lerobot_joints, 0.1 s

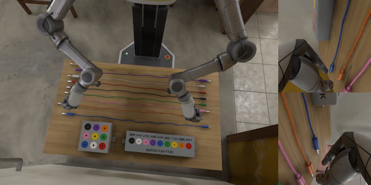R joints 27 47 -60 100 -11 -91 44, 598 -399 46, 0 -78 -63, 100 1 0, 11, tips 15 31 134, 16 70 135, 7 47 80, -10 43 71. L joints 38 42 -75 100 -4 -101 54, 601 314 47, 0 77 -63, -100 0 0, 8, tips 16 -33 134, 16 -67 136, 7 -47 80, -11 -43 71. Torso joints 832. Base. Camera 829 27 1045, -31 -4 -95, -10 99 -1
{"right_j1.pos": 26.6, "right_j2.pos": 46.6, "right_j3.pos": -59.7, "right_j4.pos": 100.2, "right_j5.pos": -10.9, "right_j6.pos": -90.9, "right_j7.pos": 43.9, "right_grip.pos": 11, "right_thumb_x.pos": 15.4, "right_thumb_y.pos": 31.2, "right_thumb_z.pos": 134.3, "right_index_x.pos": 16.4, "right_index_y.pos": 69.7, "right_index_z.pos": 135.2, "right_middle_x.pos": 6.8, "right_middle_y.pos": 47.0, "right_middle_z.pos": 80.2, "right_ring_x.pos": -10.4, "right_ring_y.pos": 43.3, "right_ring_z.pos": 71.4, "left_j1.pos": 38.3, "left_j2.pos": 41.8, "left_j3.pos": -74.8, "left_j4.pos": 100.4, "left_j5.pos": -4.1, "left_j6.pos": -101.1, "left_j7.pos": 54.1, "left_grip.pos": 8, "left_thumb_x.pos": 15.7, "left_thumb_y.pos": -33.2, "left_thumb_z.pos": 134.4, "left_index_x.pos": 16.4, "left_index_y.pos": -67.4, "left_index_z.pos": 135.7, "left_middle_x.pos": 6.8, "left_middle_y.pos": -47.2, "left_middle_z.pos": 80.1, "left_ring_x.pos": -10.9, "left_ring_y.pos": -43.4, "left_ring_z.pos": 71.3, "t1.pos": 832.0, "forward.pos": 0.0, "left.pos": 0.0, "turn_left.pos": 0.0}

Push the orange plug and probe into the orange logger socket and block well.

{"right_j1.pos": 26.8, "right_j2.pos": 44.7, "right_j3.pos": -62.0, "right_j4.pos": 95.8, "right_j5.pos": -14.0, "right_j6.pos": -90.4, "right_j7.pos": 44.7, "right_grip.pos": 11, "right_thumb_x.pos": 15.6, "right_thumb_y.pos": 31.4, "right_thumb_z.pos": 134.0, "right_index_x.pos": 16.1, "right_index_y.pos": 70.1, "right_index_z.pos": 135.3, "right_middle_x.pos": 6.4, "right_middle_y.pos": 47.0, "right_middle_z.pos": 80.5, "right_ring_x.pos": -10.3, "right_ring_y.pos": 43.3, "right_ring_z.pos": 70.9, "left_j1.pos": 38.8, "left_j2.pos": 40.1, "left_j3.pos": -78.3, "left_j4.pos": 96.2, "left_j5.pos": -5.8, "left_j6.pos": -100.9, "left_j7.pos": 54.8, "left_grip.pos": 7, "left_thumb_x.pos": 15.7, "left_thumb_y.pos": -34.1, "left_thumb_z.pos": 134.4, "left_index_x.pos": 16.4, "left_index_y.pos": -66.8, "left_index_z.pos": 135.7, "left_middle_x.pos": 6.8, "left_middle_y.pos": -47.2, "left_middle_z.pos": 80.2, "left_ring_x.pos": -10.7, "left_ring_y.pos": -43.4, "left_ring_z.pos": 71.9, "t1.pos": 831.4, "forward.pos": 0.0, "left.pos": 0.1, "turn_left.pos": 0.0}
